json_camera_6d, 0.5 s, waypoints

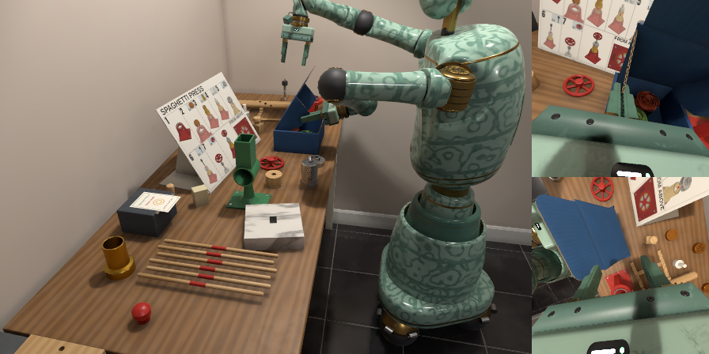R 103 -432 1452, -14 94 30, -93 -23 30, 70. L 139 -208 1392, -91 20 35, 21 -52 83, 2. Base. Camera 659, -3 -86 -50
{"right": {"position": [0.103, -0.432, 1.452], "rotation": [-0.353, 0.236, -0.905, -0.925, -0.234, 0.299], "gripper": 0.070}, "left": {"position": [0.139, -0.208, 1.392], "rotation": [-0.349, -0.833, -0.429, 0.207, -0.515, 0.832], "gripper": 0.002}, "base": [0.000, 0.000, 0.000]}

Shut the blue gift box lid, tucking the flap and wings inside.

{"right": {"position": [0.095, -0.394, 1.393], "rotation": [-0.231, 0.349, -0.908, -0.973, -0.098, 0.210], "gripper": 0.070}, "left": {"position": [0.139, -0.208, 1.392], "rotation": [-0.342, -0.834, -0.432, 0.206, -0.516, 0.832], "gripper": 0.004}, "base": [0.000, 0.000, 0.000]}
